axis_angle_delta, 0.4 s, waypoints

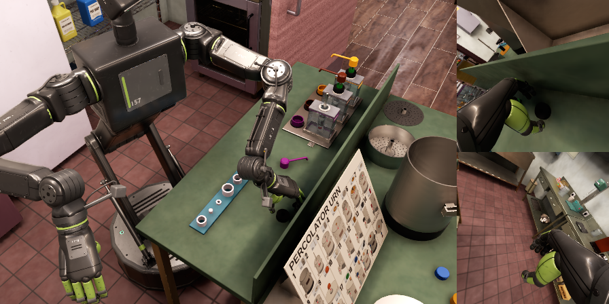R 541 -398 264, 1 0 -100, 93 -37 1, 50, tips 15 14 124, 21 79 125, 4 80 125, -12 80 122, -27 82 109. L 563 161 50, 0 1 -100, -48 -88 -1, 58, tips 15 -11 124, 24 -83 126, 6 -83 125, -10 -40 66, -21 -39 59. Base. Camera 1016 -423 1066, -54 43 -73, 63 78 -1

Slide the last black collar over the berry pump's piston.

right position: 0.0 0.0 0.0; rotation: -0.99 -0.12 0.01 0.1; gripper: 5.1; thumb: 0.0 0.1 0.0; index: 0.0 0.0 0.0; middle: 0.0 0.0 0.0; ring: 0.0 0.1 0.0; little: 0.0 0.0 0.0
left position: -0.1 0.0 -2.3; gripper: 5.0; thumb: 0.0 -0.7 0.0; index: 0.0 0.5 0.0; middle: 0.0 0.5 0.0; ring: 0.0 0.0 0.0; little: 0.0 0.0 -0.1
base: 0.0 0.0 0.0
